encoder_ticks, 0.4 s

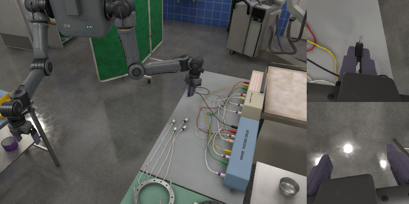R joints 29 -5 -10 67 3 -96 8, 585 -149 101, 0 0 -100, 0 -100 0, 94. L joints 12 4 108 97 -31 -107 -119, 43 625 70, 11 -9 -99, -66 -75 0, 11. Torso joints 591. Base. Camera 1233 645 996, -75 -16 -65, -19 98 -3
2372,1992,1938,2812,2085,955,2134,94,2185,2095,3282,3157,1699,831,691,11,591,0,0,2048

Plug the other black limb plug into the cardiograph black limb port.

2372,1992,1939,2812,2085,955,2134,94,2186,2097,3282,3160,1701,828,693,0,591,0,0,2048
